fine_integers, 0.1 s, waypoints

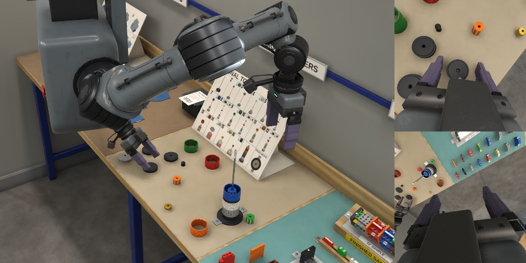R 446 -295 488, 0 0 -100, 0 -100 0, 94. L 227 253 44, 55 -40 -73, -59 -81 0, 72. Base. Camera -47 -1212 1160, 24 80 -55, 96 -27 3
44568,-29527,48805,31415,-9,5,9400,22681,25328,4390,25957,-8495,10218,7161,0,0,0

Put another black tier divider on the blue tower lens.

44615,-29526,48833,31412,-9,4,9400,22539,25592,4038,26029,-8504,10127,7161,39,-16,-8
